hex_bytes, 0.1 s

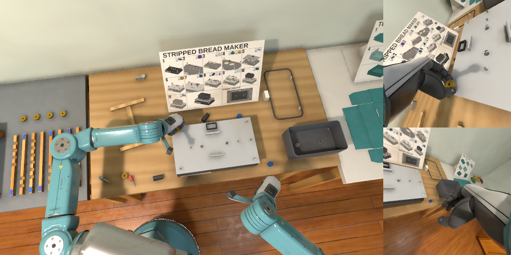R 228 932 95, 0 100 0, 69 0 72, 26, tips 15 26 125, 24 67 126, 7 67 126. L -69 1082 353, 0 100 0, -61 0 -79, 18, tips 15 -31 124, 24 -63 125, 7 -64 126. Base. Camera 1195, 0 95 32, 100 0 0

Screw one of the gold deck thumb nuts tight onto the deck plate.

800800800800800800BA1800800800800800800800800800802800817800800800F80800800800800800800800800800800800800
